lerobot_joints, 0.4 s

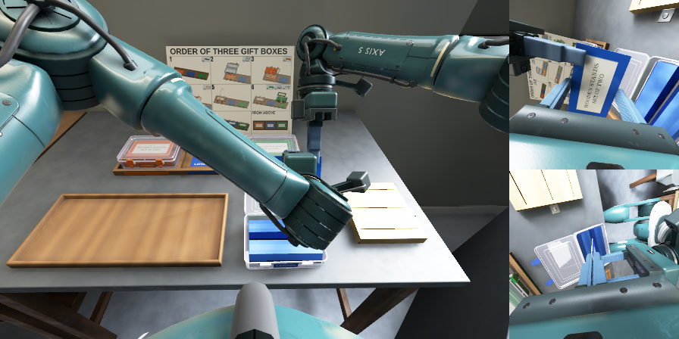R joints 102 18 -105 63 -52 109 -44, 465 -119 179, -54 0 -84, -84 0 54, 1. L joints 109 -5 -113 113 -132 90 36, 440 -69 152, 84 0 -54, -54 0 -84, 81. Torso joints 322. Base. Head 0 43. Camera 112 0 475, 73 0 -68, 0 -100 0
{"right_j1.pos": 102.1, "right_j2.pos": 18.2, "right_j3.pos": -105.5, "right_j4.pos": 63.3, "right_j5.pos": -51.8, "right_j6.pos": 108.9, "right_j7.pos": -44.3, "right_grip.pos": 1, "left_j1.pos": 109.3, "left_j2.pos": -5.3, "left_j3.pos": -113.4, "left_j4.pos": 112.8, "left_j5.pos": -131.9, "left_j6.pos": 89.6, "left_j7.pos": 36.2, "left_grip.pos": 74, "t1.pos": 322.2, "forward.pos": 0.0, "left.pos": 0.0, "turn_left.pos": 0.0, "pan.pos": 0.0, "tilt.pos": 43.0}

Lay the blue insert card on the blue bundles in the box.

{"right_j1.pos": 102.1, "right_j2.pos": 18.0, "right_j3.pos": -105.4, "right_j4.pos": 63.2, "right_j5.pos": -51.8, "right_j6.pos": 108.9, "right_j7.pos": -44.3, "right_grip.pos": 27, "left_j1.pos": 109.3, "left_j2.pos": -5.3, "left_j3.pos": -113.4, "left_j4.pos": 112.8, "left_j5.pos": -131.9, "left_j6.pos": 89.6, "left_j7.pos": 36.2, "left_grip.pos": 69, "t1.pos": 322.2, "forward.pos": 0.1, "left.pos": -0.1, "turn_left.pos": 0.0, "pan.pos": 0.0, "tilt.pos": 42.9}
